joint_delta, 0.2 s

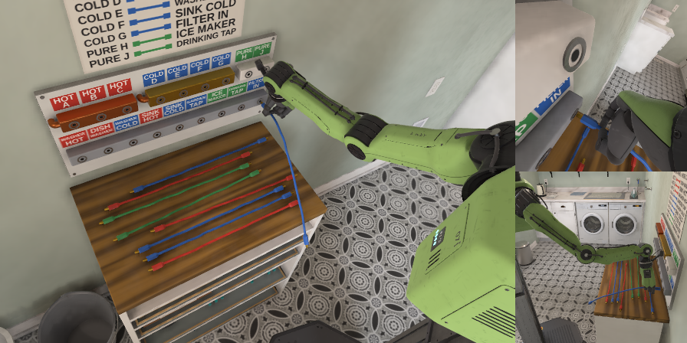R joints 37 27 54 -89 109, 572 -475 1018, 32 16 -93, -48 -82 -30, 0, tips 16 40 106, 19 56 108, 7 45 63, -11 43 55. Torso joints 920. Base. Camera 326 383 1904, 16 -58 -80, -89 -43 13

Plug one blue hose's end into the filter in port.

R512499479509496501t506522483i505478483m500500500r500499501 B500500500
